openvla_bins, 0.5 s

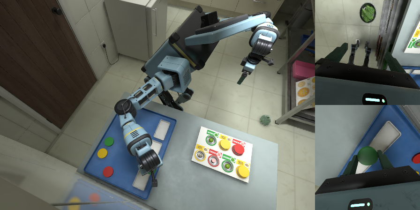R -34 336 865, -1 50 87, -89 39 -23, 57. L 506 -175 973, 0 50 86, -52 74 -43, 110. Base. Camera 1009, 0 -50 -86

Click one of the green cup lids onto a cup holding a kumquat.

220 124 130 128 128 128 111 128 128 128 128 128 128 255 128 128 128
